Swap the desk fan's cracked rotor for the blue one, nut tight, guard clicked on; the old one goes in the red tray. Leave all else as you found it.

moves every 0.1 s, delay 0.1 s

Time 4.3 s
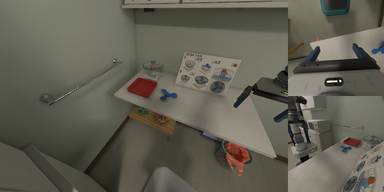C541 R604574308500600500418500558110e547516236 E535542

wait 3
Re500496500
Re500493500
R500501500e500491500
Re500490500
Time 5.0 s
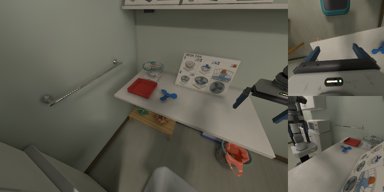C541 R604576308500600500418500558110e547516236 E535542

Re500489500
Re500487500
Re500485501
Re501483501
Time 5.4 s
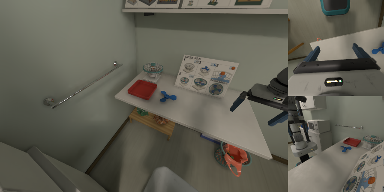C541 R604582308500600500419500558110e547516236 E535542

Re501482501
Re501481501
Re501480502
Re502479502
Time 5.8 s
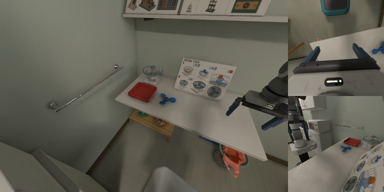C541 R604590308500600500419500558110e548516237 E535542

Re502479503
Re503479503
Re503479504
R500500499e503479504
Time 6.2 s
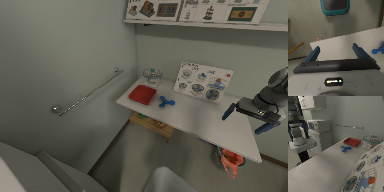C541 R604599308500600500419500558110e549516238 E535542

Re503479504
Re504479505
R499500500e504479506
Re505479506
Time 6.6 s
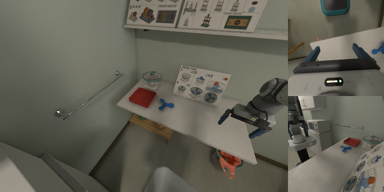C541 R604608308500600500419500558110e550516241 E535542

Re505479507
Re505479507
Re506479507
Re506480508
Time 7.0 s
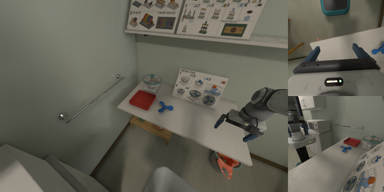C541 R604617308500600500419500558110e553516244 E535542

Re506480508
R500499500e507480508
Re507480509
R500499500e507482509
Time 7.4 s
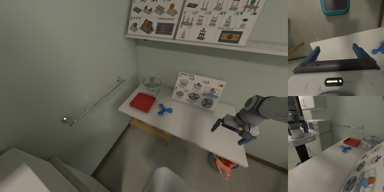C541 R604626308500600500419500558110e556517247 E535542

Re506485507
Re504488506
Re504491504
Re503492504
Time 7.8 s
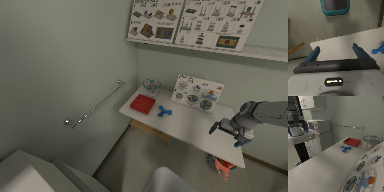C541 R604632308500600500419500558110e558518250 E535542

R500499500
Re501495502
hold
hold
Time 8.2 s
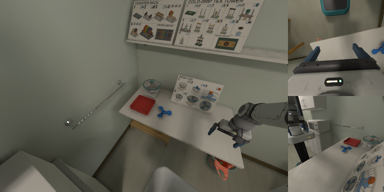C541 R604634308500600500419500558110e559518251 E535542

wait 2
B500500501
B500500506
B500500514
B500500527
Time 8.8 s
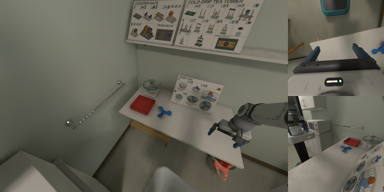C541 R604634308500600500419500558110e559518251 E535542

B500500539
R499500500 B500500550
B500501562
R499500501500499500500 B500501572
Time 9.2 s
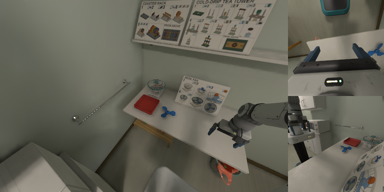C541 R604634308500600500419500558110e558518252 E535542

B501501582
B501502592
B501502601
B501503609
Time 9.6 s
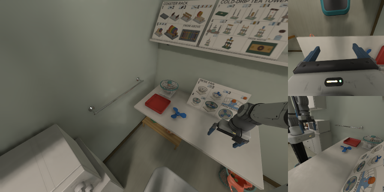C541 R604634308500600500418500557110e558518251 E535542

R499499499 B503506614
B502504614
B498501613
B500506611
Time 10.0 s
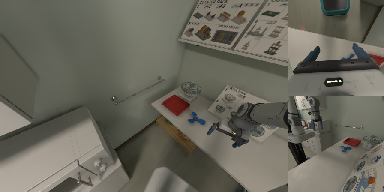C541 R603634308500600500418500557110e558518251 E535542

B501509607
B496504604
B498507605
B500513594
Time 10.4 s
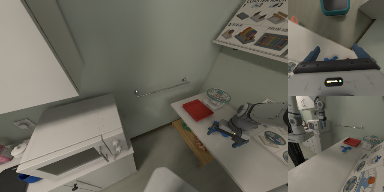C541 R603633309500600501418499557110e557518255 E535542

B499510591
R502499496 B500508590
B504513577
B503512563
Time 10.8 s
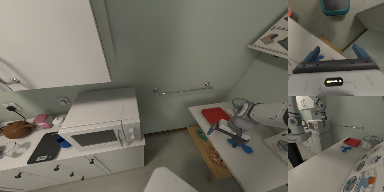C541 R603633310500600501418499557110e558518255 E535542

B502509553
R503497492 B502511546
B501512533
B500511526
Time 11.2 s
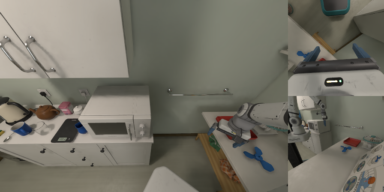C541 R604633308500600500418500557110e559518251 E535542

B500512517
R501500499 B502513506
R501501501500501500500 B507512494
B514512479
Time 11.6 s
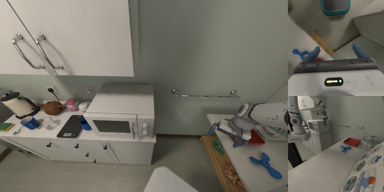C541 R604633308500600500418500558110e560518252 E535542

B522511460
B529510441
B535508423
R501500500 B540506407
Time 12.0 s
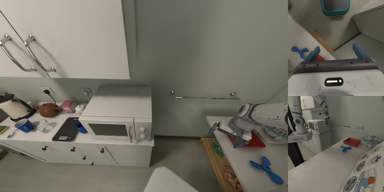C541 R604634308500600500419500558110e560518252 E535542

R501500500 B544504395
B548501385
B550499381
R500500499 B551497379
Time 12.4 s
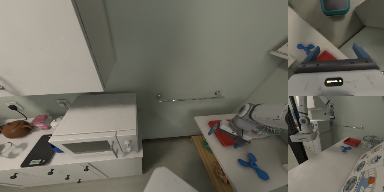C541 R604633308500600500419500558110e561518253 E535542

B550494382
B548492387
B546489397
B541488412
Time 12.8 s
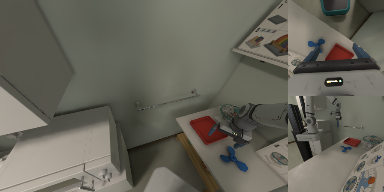C541 R605633308500600500419500558110e562518252 E535542

B534488428
B528485452
R500499500 B522482479
R500500501 B513481492
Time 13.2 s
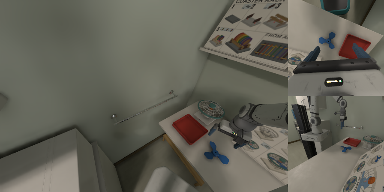C541 R604634308500600500419499558110e559518252 E535542

hold
hold
R499499498
hold
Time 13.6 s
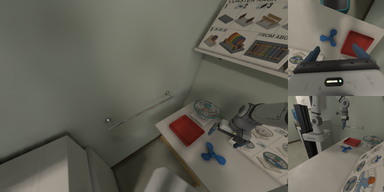C541 R604633308500600500419500558110e559518251 E535542

hold
hold
hold
hold
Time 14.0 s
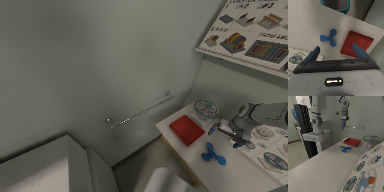C541 R604633308500600500419500558110e559518251 E535542

B500500500
E491501
E468502
E436504
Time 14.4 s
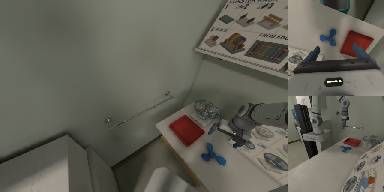C541 R603634310500600500418500557110e558518252 E534542

E402506
E376508
E360509
E359509
